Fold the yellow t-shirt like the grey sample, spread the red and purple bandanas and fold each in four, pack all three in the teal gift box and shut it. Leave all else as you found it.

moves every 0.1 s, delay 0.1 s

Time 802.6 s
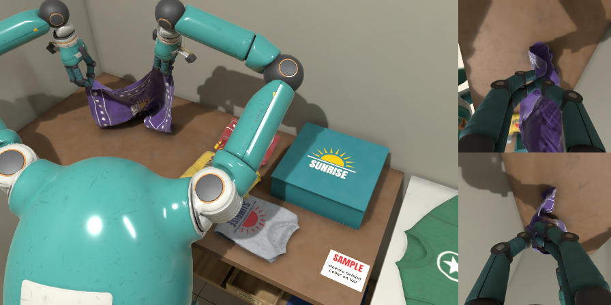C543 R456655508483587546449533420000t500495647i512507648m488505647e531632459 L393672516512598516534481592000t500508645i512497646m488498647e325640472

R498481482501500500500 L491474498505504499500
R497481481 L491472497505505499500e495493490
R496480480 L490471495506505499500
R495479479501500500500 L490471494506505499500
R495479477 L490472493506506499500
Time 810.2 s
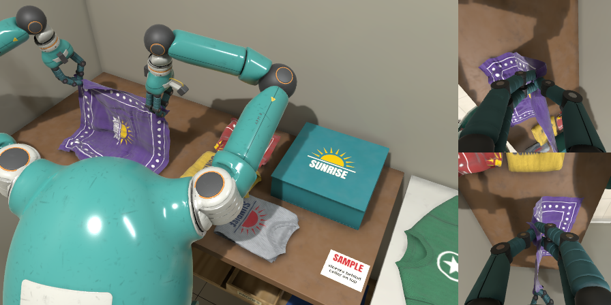C543 R453675484489598518451511413000t500495647i512507648m488505647e528642466 L384675522518594530570467563000t500507645i512497646m488498647e315647464

R512525523496500498500 L512525523498500502500
R512524523496500498500 L513525522498500502500
R512524523496500498500 L513524522499500502500
R512525523496500498500 L513524523499500502500
R512526523496500497500 L513526523499500502500
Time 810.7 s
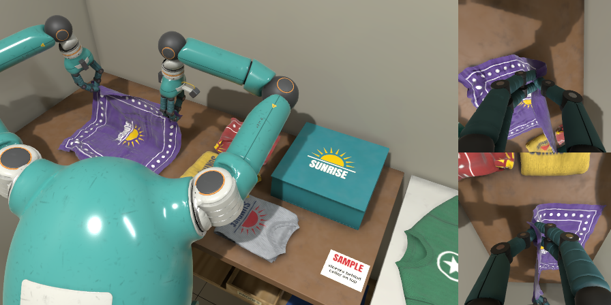C543 R460689496493599510452505413000t500495647i512507648m488505647e531652468 L391689534514596526571472565000t500507645i512497646m488498647e323651475

R512526523495500497500e498512504 L513526523499500502500
R512525523495500497500e497510504 L512526522498500501500
R512524523496500497500e497510504 L512524522499500501500
R511524522497500497500 L512523522499500502500
R510523521496500498500 L512523521499500502500
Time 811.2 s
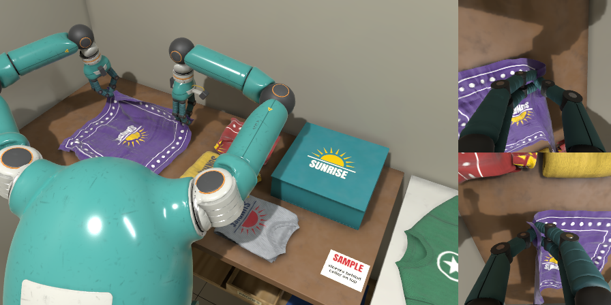C543 R467703509498600501452500412000t500495647i512507648m488505647e530659471 L397703547511597523572476566000t500507645i512497646m488498647e333657485

R511521521496500498500 L512521520499499502500
R510519519496500497500 L511519519499499502500
R509517518496500497500 L510517517499500501500
R508514517497500498500 L509514516499500501500
R508512516497500498500 L509511516499500502500
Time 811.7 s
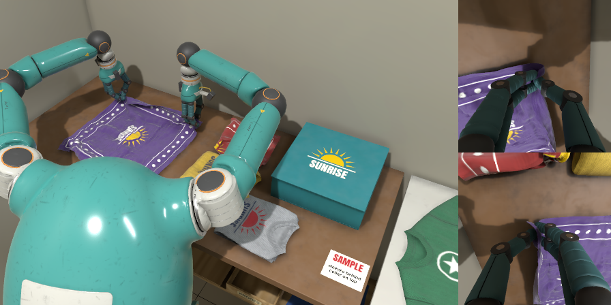C543 R472714519503600492452495413000t500495646i512507648m488505647e525665474 L403714557508598520572481567000t500507645i512497646m488498647e344662493

R508510515496500498500 L509510515
R507509514496500498500 L508509514500500501500
R506508513497500498500 L506508513499500502500
R506506512497500498500 L506506511
R504503507 L504503506
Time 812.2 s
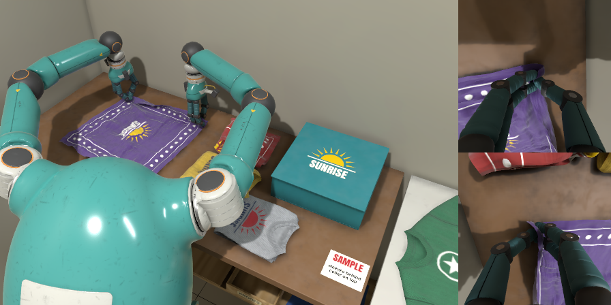C543 R476719527507599485452490413000t500495646i512507648m488505647e518667477 L407719565504598518573485567000t500507645i512497646m488498647e355665497

L501501502
R500500500
hold
hold
hold
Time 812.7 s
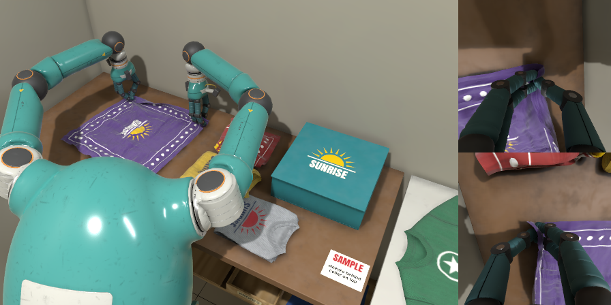C543 R477719528507598484452489413000t500495646i512507648m488505647e516668478 L408719566504598518573485567000t500507645i512497646m488498647e358666498

hold
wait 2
R500500500501500500500 L501500501
R500500501t500514493i500487494m500491496 Lt500490494i500506496m500508495
R501500502502500499500t500499497i500500497m500503498 L501500502t500501498i500495499m500496498
R501500502t500486499i500511498m500513500 Lt500512500i500485500m500484500
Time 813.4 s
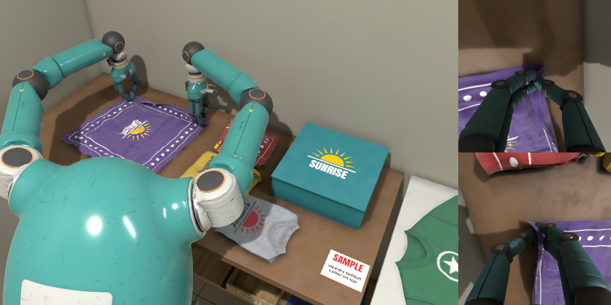C543 R477719528507599485452490413000t500495646i512507648m488505647e517668477 L408719566504598518573485567000t500508645i512497646m488498647e358666498

R501500502502500500500t500482500i500514499m500516500 L501500502t500515501i500483501m500481500
R501500502t500484500i500514500m500514501 L501500503t500513502m500484501
R502500502501500500500t500493500i500507500m500507500 L501501503t500506501m500492501
R501500503502500499500 L501501503
R501500503503499499500 L501500504
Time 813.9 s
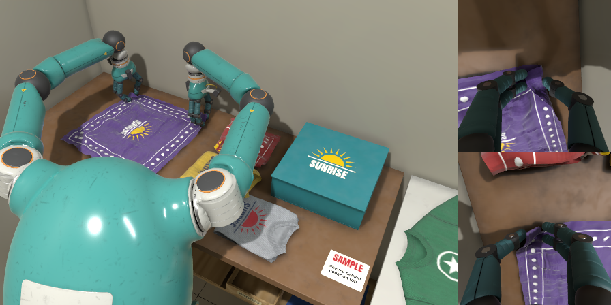C543 R478719529508599488451493413026t500478645i512521646m488521647e517668477 L409720567504598518573485567026t500522646i512480647m488479647e360666498

R502500504 L501499505
R503500505502500500500 L502500506m500501500
R503500505503500500500 L502500507
R504499505503500500500 L502500508
R504499506503500500500 L502500508
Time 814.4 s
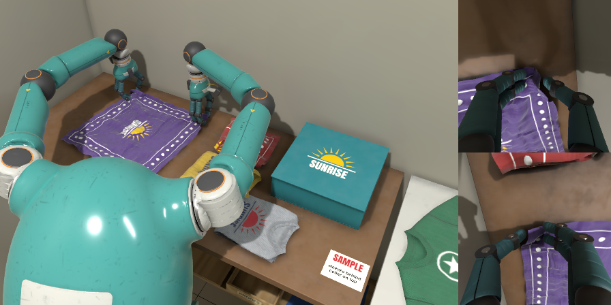C543 R479719532509599493452498412027t500477645i512521646m488521646e518667477 L409720570504598518573485567027t500522646i512479647m488479647e363667499

R503499506503500500500 L502500507
R502499505503500499500 L502499506
R502498503503500499500 L502499505
R502498502503500500500 L501498504501499500500
R501495502e504495497 L501495502
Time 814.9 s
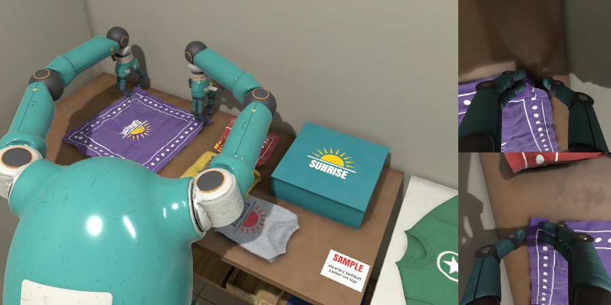C543 R480719535510600498452503412027t500477645i512521646m488521646e519667477 L410719574504598518573485567026t500523646i512479647m488479647e369667500

R500493501502500500500e503494498 L500492501502499499500
R500490500503500500500e504493498 L500489500502498498500e494492499
R500488500503500500500 L500486500502498498500
R501486500503500501500 L500485500502498499500
R500488499502500501500 L499488499501498499500
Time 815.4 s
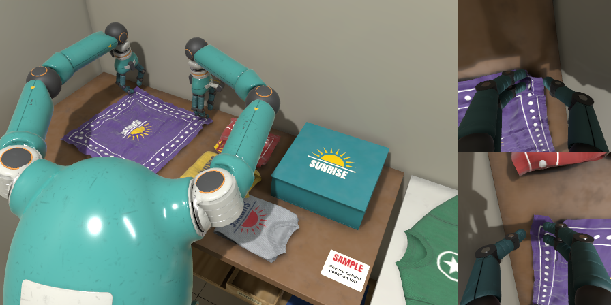C543 R481714535509600504452508412027t500477645i512521646m488521646e521664475 L411714575506598521570481568026t500523646i512479647m488479647e367664499

R497487497501500501500 L498487497500497498500
R495487494501500501500 L496486493500496498500
R492486491501500502500 L493485490500496498500
R490486489501500502500 L492485487500496498500
R488485487501499502500 L490485484500496499500
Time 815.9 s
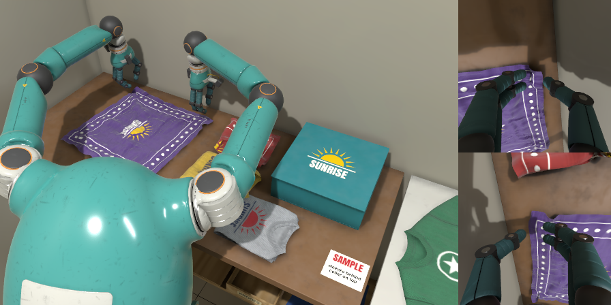C543 R479707533507600506452509413027t500478645i512521646m488521646e523661474 L409707572507597523565478572026t500523646i512479647m488479647e362660498

R487485487 L489486484500497499500
R492490491500500501500 L493491490499498499500
hold
hold
hold
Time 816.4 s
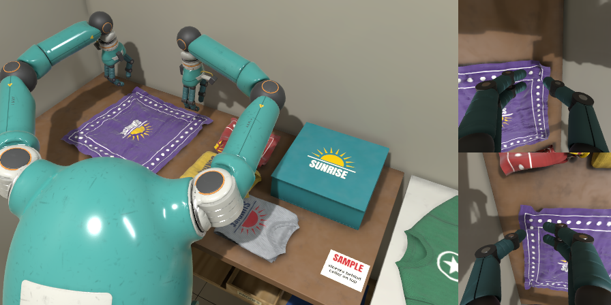C543 R474701528504600508452509413027t500478645i512521646m488521646e524658473 L405701566508597523561477576026t500523646i512479647m488479647e354657495

R496501495t500496500i500505500m500505500 L497500496499500500500t500503500i500496500m500496500
R493501490499501500500t500490500i500510500m500510500 L494500491498499500500t500510500i500490500m500490500
R491501486499501501500t500491500 L492501489498499500500
R490502485499501501500 L492503488497499501500
R489503483498501501500e501498499 L491504487496499501500
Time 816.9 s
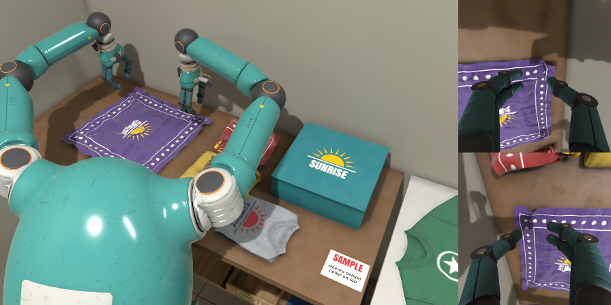C543 R471701524504600507451508413042t500470646i512529647m488529647e525659473 L403701563508598521561479577041t500530646i512471647m488472647e351657494

R488504482498501501500 L490504487496499501500
R488504482498501501500 L490504486496498501500
R488506481498502501500 L490505485495498501500
R489507482498502501500 L490506486495498501500
R489507483497501502500 L491507486495499501500
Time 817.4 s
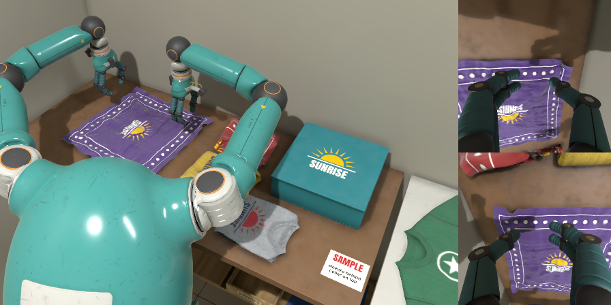C543 R465704514502600504449504414046t500468645i512531647m488531646e525659473 L398704555505599513559486580046t500532646i512469647m488469647e345658492

R489507484497501502500 L492508487495499501500
R491508485498501501500 L492508488495498502500
R492509487499501500500 L493509489496498502500
R492510488499501500500 L494510490497499501500
R493511489499501501500 L494511491497499501500
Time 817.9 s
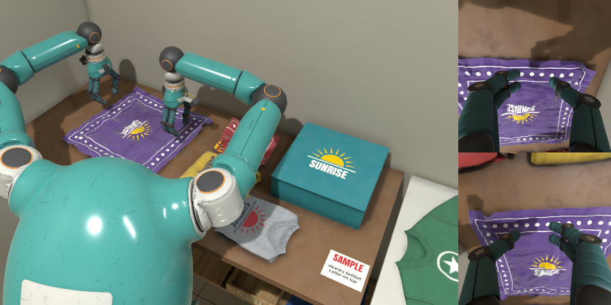C543 R460708506500600500447500415046t500468645i512531647m488531646e525662474 L393708548503600505556494582046t500532646i512469647m488469647e341659490

R494511491499501501500 L495511492497499501500
R496511493 L496510493498500501500
R496510493500501500500 L497510495498500501500
R496509494 L497509496498499501500
R497508496 L498508496499499501500
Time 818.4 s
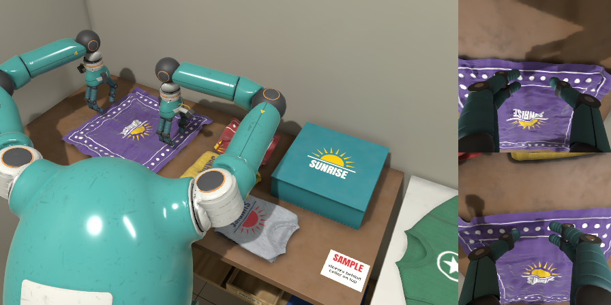C543 R456714501500600499446499416046t500468645i512531647m488531646e525665474 L391714544501600501556499583046t500532646i512469647m488469647e338661489

hold
R500501499
hold
hold
R500502501 L501502500
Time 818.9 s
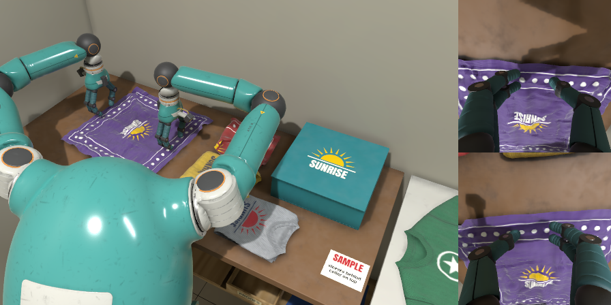C543 R456716500499600499445499416046t500468645i512531647m488531646e525666474 L390716543500600500555500584046t500532646i512469647m488469647e338662489

R500504501499500500500e500499500 L500504500
R500505500 L500506500499500500500
R500506500 L500506500
R500507500 L500506500
R500507500 L500507500
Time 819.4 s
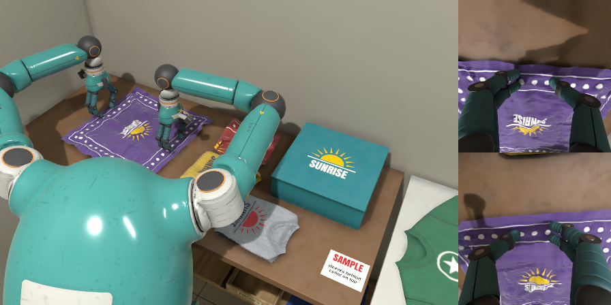C543 R456719500499600498445498416046t500468645i512531647m488531646e525667474 L390718543500600499555501584046t500532646i512469647m488469647e338663490

R500505500 L500506500
R500504500 L500504500
R500503500 L500502500
hold
hold
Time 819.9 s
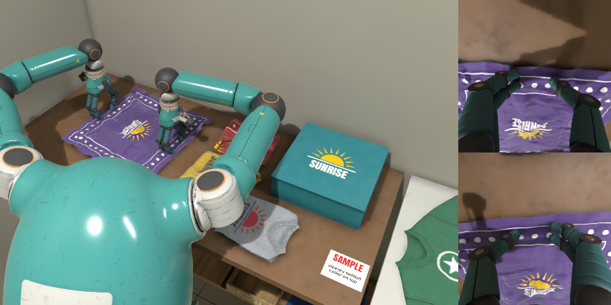C543 R456721500500600498445498416046t500468645i512531647m488531646e525668474 L390721543500600499555501584046t500532646i512469647m488469647e338664490

hold
L500501500
R500502500 L500502500
R500503500 L500503500
R500503500 L500504499
R500503500
R500504500 L500504500m500499500
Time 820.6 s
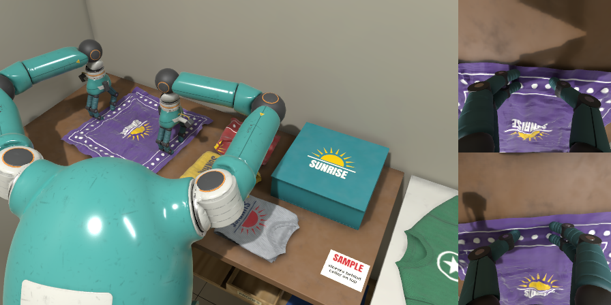C543 R456722500499600499445499416046t500468645i512531646m488531646e525669474 L390721542500600499555501584046t500533646i512469646m488470647e338664490

hold
R500503500 Lt500499499
Lm500499500
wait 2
L500504500500500501500t500500501
R500503500500501500500i500500501 L500504500499500501500m500498500
Lt500501501
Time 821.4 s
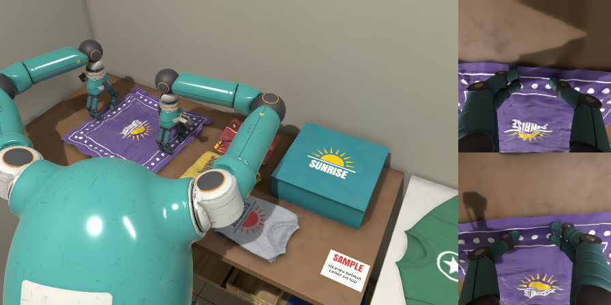C543 R456722500500600499445499416046t500468645i512531646m488531646e525669474 L390721542499600499555501584045t500531645i512469646m488470646e338664490

Rm500500501 Lm500499500
Rt500501501
L500504500m500501500
hold
Ri500501500 Lt500502500
Rm500500499 Li500500501
Lt500503501
Rt500501499i500501500
Rt500507499i500495500m500495500 Lt500496500i500505500m500505500
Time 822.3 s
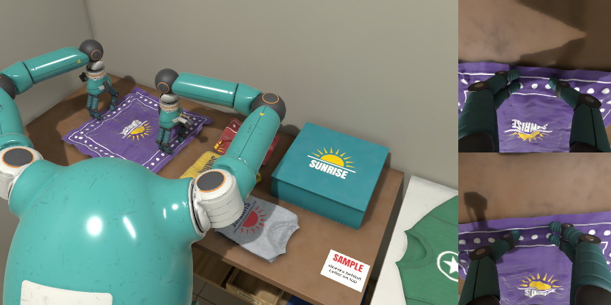C543 R456721500500600499445499417046t500468646i512531647m488531646e525669474 L390721542499600499555502584045t500531645i512469647m488469646e338664490

Rt500506499m500496500 L500504500t500495500i500506500
Rt500505500m500496500 Lm500505500
Rt500505500i500495500m500496500 Lt500495500i500506500m500505500
Ri500495500m500496500 Lt500495500i500505500m500505500
Rt500505500i500495500m500496500 Lt500495500i500505500m500505500
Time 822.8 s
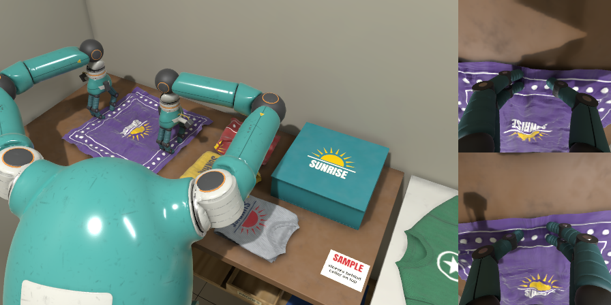C543 R456722500500600499445499417035t500474645i512526646m488525646e525669474 L391721543499600499555502584035t500527645i512475647m488475646e338664490

Rt500505500i500495500m500496500 Lt500495500i500505500m500505500
R500504500t500505500i500495500m500496500 Lt500495500i500505500m500505500
Rt500505500i500496500m500496500 Lt500495500i500505500m500505500
Rt500505500i500496500m500496500 Lt500495500i500505500m500505500
Rt500506499i500496500m500496500 Lt500494500i500505500m500505500
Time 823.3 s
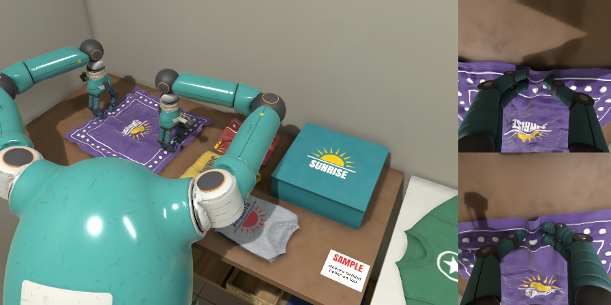C543 R456721500500600500445500417025t500478646i512519646m488519646e525669474 L391721543499600499555501584024t500523646i512482647m488483646e338664490

R499503499i500496500m500496500 Lt500494500i500505500m500505500
Rt500506499i500496500m500496500 L498505499t500494500i500505500m500505500
R500503500t500504500i500496500m500496500 Lt500494500i500505500m500505500
Rt500504501i500496501m500496501 L498505499498500501500t500494499i500505500m500505500
R501504501t500504501i500496501m500496501 Lt500493499i500505500m500505500
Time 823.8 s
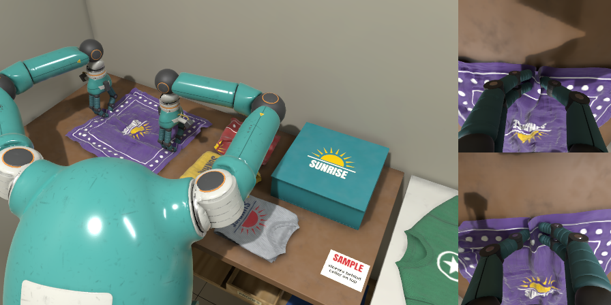C543 R456722500500600499445499417012t500484645i512514646m488514646e525669474 L391721543500600499555501584011t500517646i512489647m488490647e338664490

R500504500t500505500i500496500m500495500 L499504499i500505500m500505500
Rt500506500i500495500m500494500 L499504499t500495500i500505500m500505500
R500504500t500506500i500495500m500494500 Lt500495500i500505500m500506500
Rt500506500i500495500m500495500 Lt500494500i500506500m500506500
Rt500506500i500494500m500494500 Lt500496499
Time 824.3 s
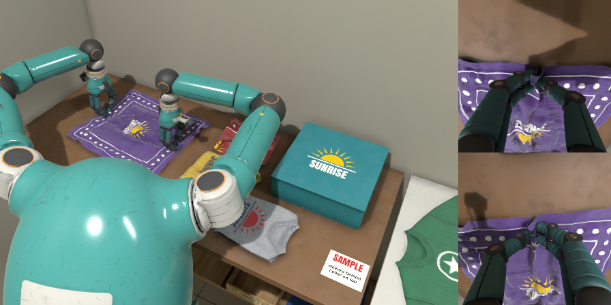C543 R456721500500600499445499417001t500489646i512509647m488507647e525669474 L391721543499600498555502584001t500513646i512494647m488495648e339664490

R500504499t500507499i500494499m500494499 Lt500492497i500506497m500507497
R500504499t500503499i500493499m500494499 Lt500486494i500510495m500511495
Rt500507497i500495498m500495498 Lt500483492i500513494m500513493
R500504500t500513494i500492496m500491496 L499504500m500512494
Rt500518492i500489494m500488494
